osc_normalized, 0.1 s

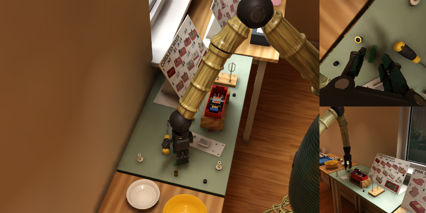R 635 35 65, 0 -1 -100, 61 -79 0, 46. Base. Camera 286 888 1393, 31 -60 -74, -91 -42 -4

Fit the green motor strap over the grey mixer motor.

[0.002, 0.002, -0.013, 0.000, 0.000, 0.000, 0.18, 0.000, 0.000, 0.000]
